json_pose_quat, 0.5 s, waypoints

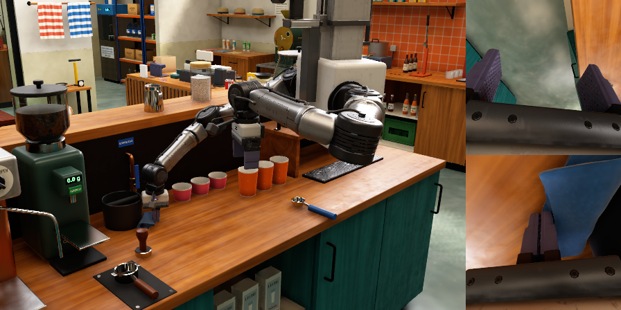R 600 -226 17, 1 0 -100, 100 -5 1, 1. L 405 272 398, 0 0 -100, 0 -100 0, 94. Base. Camera 781 1463 815, -26 -91 -31, -96 27 1
{"right": {"position": [0.600, -0.226, 0.017], "rotation": [0.005, 0.723, 0.691, 0.004], "gripper": 0.001}, "left": {"position": [0.405, 0.272, 0.398], "rotation": [0.000, 1.000, 0.000, 0.000], "gripper": 0.094}, "base": [0.000, 0.000, 0.000]}

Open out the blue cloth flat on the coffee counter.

{"right": {"position": [0.567, -0.225, 0.066], "rotation": [0.003, 0.758, 0.652, 0.000], "gripper": 0.000}, "left": {"position": [0.411, 0.237, 0.365], "rotation": [0.034, 0.990, -0.120, 0.067], "gripper": 0.079}}
